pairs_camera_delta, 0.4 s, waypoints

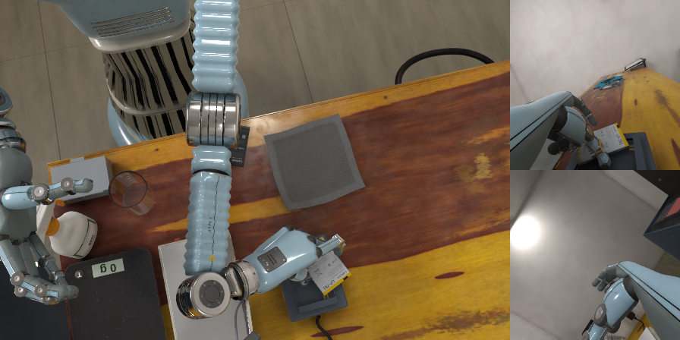R -231 85 615, 98 9 -15, -12 97 -21, 108, tips 16 23 126, 25 155 127, 7 155 127, -11 156 122, -28 156 103. L 119 174 896, 37 40 84, -76 65 3, 35, tips 17 -48 128, 16 -130 127, 7 -69 81, -9 -63 71, -21 -60 63. Camera 979, 0 -26 -97

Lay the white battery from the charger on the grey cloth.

L: position x=+2 y=+2 z=-1 rotation rx=-6.3 ry=-6.7 rz=+4.8 thumb thumb_x=-1 thumb_y=+0 thumb_z=+0 index index_x=+0 index_y=+1 index_z=+0 middle middle_x=+1 middle_y=+1 middle_z=+0 ring ring_x=+0 ring_y=+0 ring_z=+0 little little_x=+0 little_y=+0 little_z=-1
